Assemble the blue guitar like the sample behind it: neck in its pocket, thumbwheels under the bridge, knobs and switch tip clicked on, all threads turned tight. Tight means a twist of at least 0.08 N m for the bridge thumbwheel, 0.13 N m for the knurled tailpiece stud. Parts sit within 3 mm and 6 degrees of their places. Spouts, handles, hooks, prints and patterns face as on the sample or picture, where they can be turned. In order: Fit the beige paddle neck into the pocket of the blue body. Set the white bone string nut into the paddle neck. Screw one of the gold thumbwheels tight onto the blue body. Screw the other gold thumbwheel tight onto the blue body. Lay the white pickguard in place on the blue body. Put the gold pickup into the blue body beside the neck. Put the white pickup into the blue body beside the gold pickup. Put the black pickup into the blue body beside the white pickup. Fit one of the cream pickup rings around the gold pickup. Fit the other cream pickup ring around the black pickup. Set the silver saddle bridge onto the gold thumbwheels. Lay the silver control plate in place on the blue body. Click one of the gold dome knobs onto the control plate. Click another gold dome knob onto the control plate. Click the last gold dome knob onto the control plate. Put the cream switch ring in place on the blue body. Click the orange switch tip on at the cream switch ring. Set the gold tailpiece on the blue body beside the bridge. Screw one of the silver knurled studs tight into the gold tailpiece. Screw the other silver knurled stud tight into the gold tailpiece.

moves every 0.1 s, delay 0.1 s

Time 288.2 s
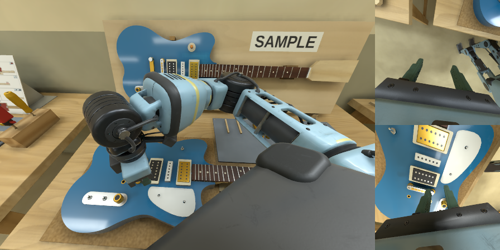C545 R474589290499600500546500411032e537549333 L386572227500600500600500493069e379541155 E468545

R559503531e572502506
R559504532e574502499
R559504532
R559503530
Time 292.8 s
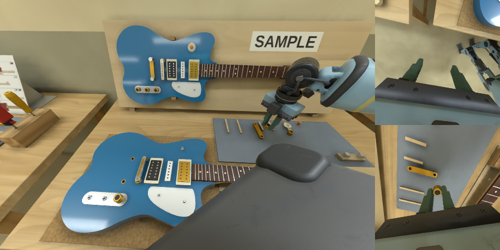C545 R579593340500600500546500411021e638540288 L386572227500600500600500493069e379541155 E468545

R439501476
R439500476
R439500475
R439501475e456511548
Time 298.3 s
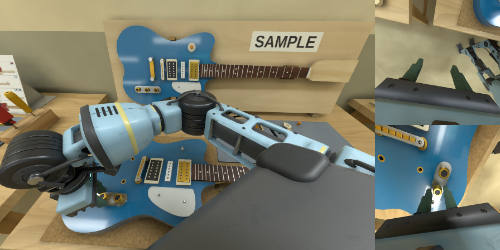C545 R440601277500600500546500411028e507554316 L386572227500600500600500493069e379541155 E468545

R504472503
R511470505500499500504
R525478512500498500500e522481518
R539491520500498500500e536482526
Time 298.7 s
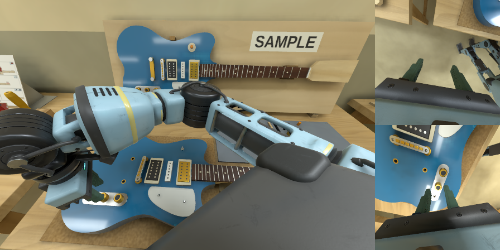C545 R444590279500600500547500412032e509549318 L386572227500600500600500493069e379541155 E468545

R551499525500497500500
R557502527499497499500
R559503528499497499500
R559502528500496499500
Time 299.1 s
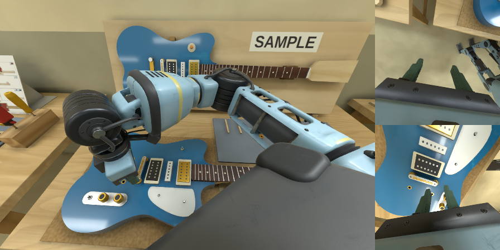C545 R466589290500600500550500414032e528545330 L386572227500600500600500493069e379541155 E468545

R559503529500496499500
R559503529500496499500
R559503528500497500500
R559503528500497500500e571500496
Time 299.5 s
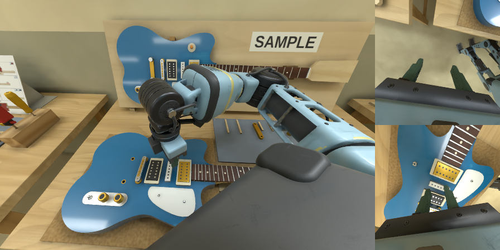C545 R491590303499600500555500417032e556548337 L386572227500600500600500493069e379541155 E468545

R559503527500496499500e573498490
R559502526500496499500e570499482
R559502526500497499500e570499475
R560503525500497499500
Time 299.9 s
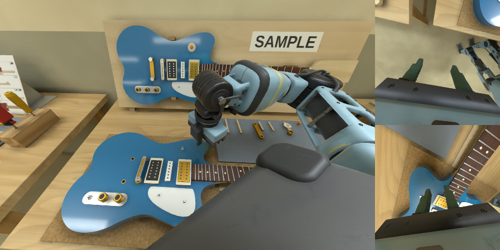C545 R517591315499600500560500420032e588548333 L386572227500600500600500493069e379541155 E468545

R560503524500496499500
R560502523500496500500
R561502522500497500500
R562502522500497499500
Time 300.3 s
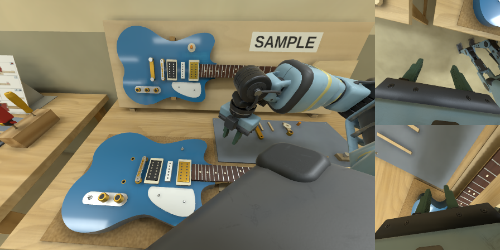C545 R543593326499600500564500423032e617547317 L386572227500600500600500493069e379541155 E468545

R561502521500496499500
R561502520500496499500
R561502519500496499500e525493457
R562502519500496500500e519495461
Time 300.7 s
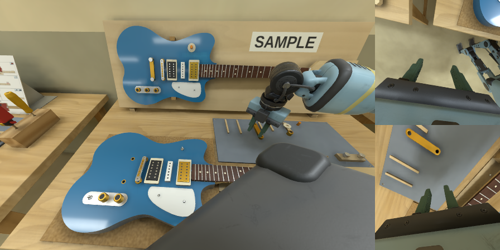C545 R570594336500600500568500426032e634543296 L386572227500600500600500493069e379541155 E468545

R561502519500497500500e514496467
R561502519501497499500e510497473
R560504518501496499500
R559506518500496500500
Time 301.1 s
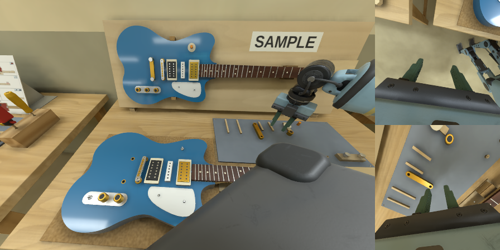C545 R597595344500600500571500430032e641541281 L386572227500600500600500493069e379541155 E468545

R552510515
R543512513
R531512510
R520510506e500504501
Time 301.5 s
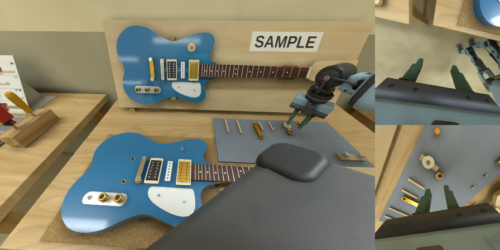C545 R618599351499600500573500432032e642539277 L386572227500600500600500493069e379541155 E468545

R509506503
hold
hold
hold
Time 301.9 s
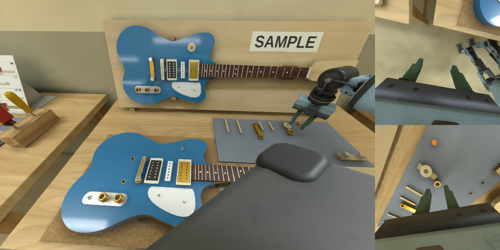C545 R622601352500600500573500432032e642540277 L386572227500600500600500493069e379541155 E468545

R500505500
R500512500
R500521500
R500525500
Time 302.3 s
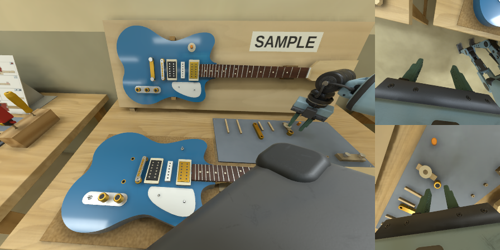C545 R622606352500600500573500432032e642540277 L386572227500600500600500493069e379541155 E468545

R500521500
R500514499
R500507499
hold
